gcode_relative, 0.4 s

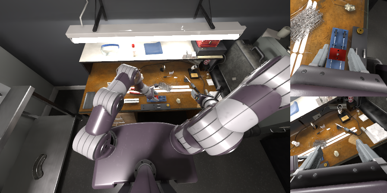R 325 -376 278, 77 -19 -62, -30 -95 -9, 94. L 440 -128 46, -1 -64 -77, -100 2 0, 55. Base. Camera 7 -5 869, 47 -2 -88, -5 -100 0

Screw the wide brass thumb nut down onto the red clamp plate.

T2 G91 G1 X-7.7 Y-13.6 Z19.4 A2.7 B1.6 C-3.7 S36.5
